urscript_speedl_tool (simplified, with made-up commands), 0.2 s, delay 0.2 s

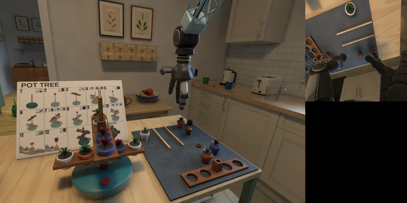R 138 204 681, 2 100 2, -2 -2 100, 56, tips 0 -40 176, 30 125 157, 0 38 179, -30 125 156. Camera 399, 2 29 96, 100 -5 0

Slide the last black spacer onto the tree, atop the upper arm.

speedl(in_tool([-0.153, 0.158, 0.082, -0.05, 0.04, -0.61]), a=5)
rq_move(161)
set_thumb([0.000, 0.000, 0.000])
set_index([0.000, 0.000, 0.000])
set_middle([0.000, 0.000, 0.000])
set_ring([0.000, 0.000, 0.000])
